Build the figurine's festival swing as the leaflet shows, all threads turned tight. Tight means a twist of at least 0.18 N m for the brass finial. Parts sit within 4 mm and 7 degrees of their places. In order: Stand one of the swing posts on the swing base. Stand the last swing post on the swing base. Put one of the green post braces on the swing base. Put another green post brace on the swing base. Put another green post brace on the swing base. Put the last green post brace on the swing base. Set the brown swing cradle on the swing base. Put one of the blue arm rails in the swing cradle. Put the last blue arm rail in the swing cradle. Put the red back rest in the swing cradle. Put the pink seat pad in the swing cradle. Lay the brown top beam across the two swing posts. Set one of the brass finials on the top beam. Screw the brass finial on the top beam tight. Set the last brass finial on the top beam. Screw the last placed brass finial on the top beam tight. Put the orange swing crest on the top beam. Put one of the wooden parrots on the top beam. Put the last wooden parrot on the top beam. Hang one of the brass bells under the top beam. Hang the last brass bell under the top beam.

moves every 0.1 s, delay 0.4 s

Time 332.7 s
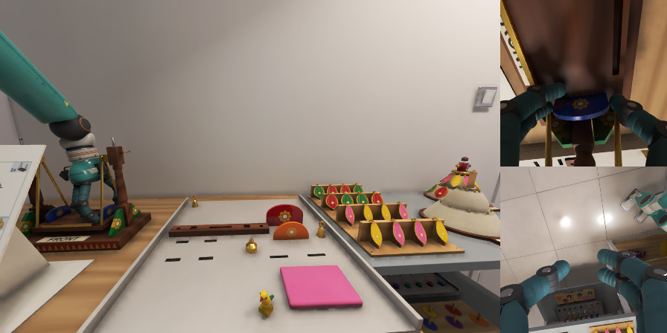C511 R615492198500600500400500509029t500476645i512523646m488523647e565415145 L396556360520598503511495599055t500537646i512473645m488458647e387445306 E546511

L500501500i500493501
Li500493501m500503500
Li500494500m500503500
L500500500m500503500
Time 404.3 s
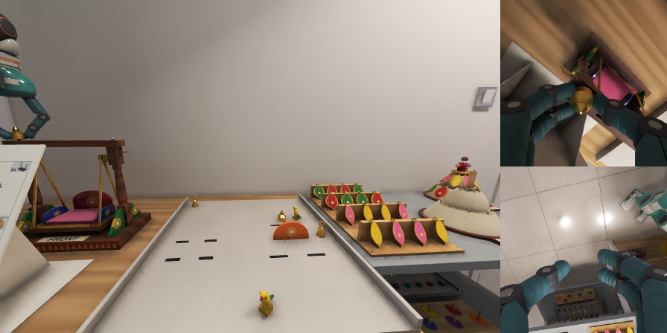C511 R615492198500600500400500509029t500476645i512523646m488523647e565415145 L354502357500600500580500559016t500517644i512484646m488484646e373446284 E546511

L500501500500536499500e497506500
L500501500500513500500
L500501500500502500500
hold
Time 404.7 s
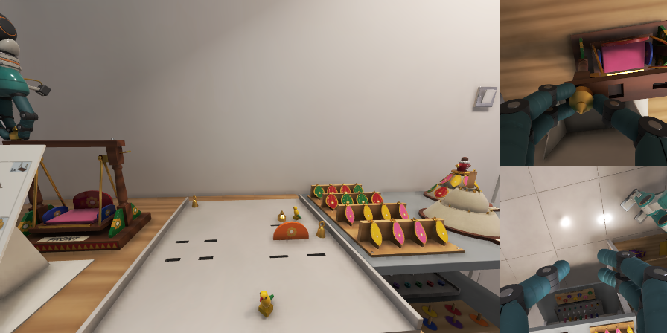C511 R615492198500600500400500509029t500476645i512523646m488523647e565415145 L354502356500600500597500476016t500517644i512484646m488484646e372449283 E546511

L500500500t500486494i500511496m500511496
L500499500t500495498i500504499m500504499
L500498500500496500500t500501500i500499500m500499500
L500496500500475500500t500502500i500498500m500498500
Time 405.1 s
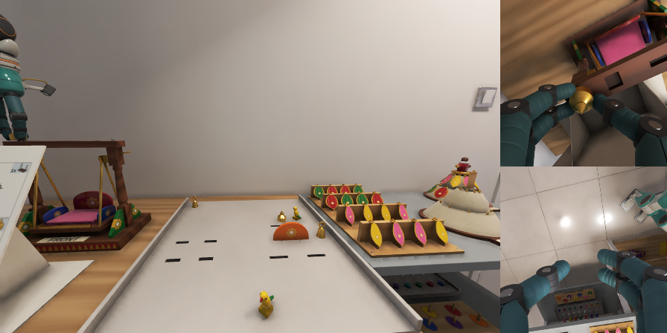C511 R615492198500600500400500509029t500476645i512523646m488523647e565415145 L354503356500600500590500456016t500517644i512484646m488484646e371451283 E546511

L500495501500453500500t500502500i500497500m500497500
L500496501500442500500t500503500i500496500m500497500e503495502
L500499501500439500500m500497500e503496502
L500500501500439500500t500502500m500497500
L499500501500439500500t500502500i500498500m500497500
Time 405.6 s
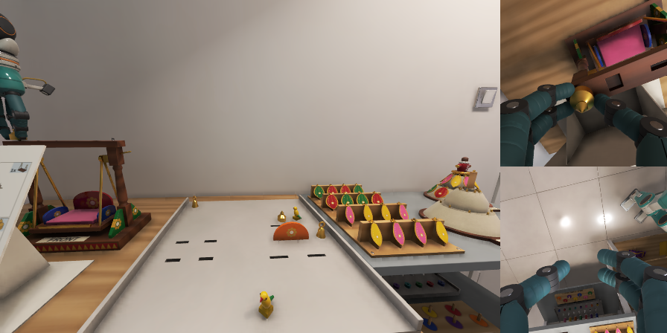C511 R615492198500600500400500509029t500476645i512523646m488523647e565415144 L354502356500600500595500469020t500519645i512482646m488482646e372450283 E546511

L499500501500439500500e503495502
L499500501500439500500t500502500
L499500500500439500500
L499500500500439500500e503494501
